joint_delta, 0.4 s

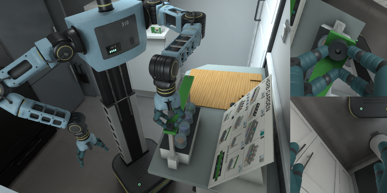R joints -10 83 -50 128 -142 52 149, 212 -320 -6, 0 0 -100, 0 100 0, 112, tips 19 -66 131, 19 66 131, -19 66 131, -19 -66 131. L joints 89 0 -90 68 -91 90 -55, 491 -62 249, 0 1 -100, -54 -84 -1, 22, tips 19 18 130, 19 -20 131, -19 -5 126, -19 5 126. Torso joints 907. Base. Camera 874 -361 761, -68 39 -62, 58 80 -14

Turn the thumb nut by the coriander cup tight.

R500500500500499500501500i500500500m500500500 L500505501504500498443485t499467481i500549462m500532472r500468472 B500500500
